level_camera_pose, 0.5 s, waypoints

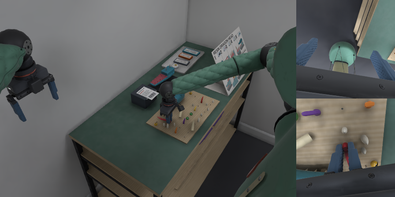R 81 982 966, 4 100 -3, -51 0 -86, 12. L -360 509 578, 0 100 0, 58 0 81, 110. Base. Camera 1007, -2 65 76, 100 4 0
R520745492504600497449500414012 L410627394500600500558500581110 B500500500

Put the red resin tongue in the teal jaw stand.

R520727498504600499462500408000
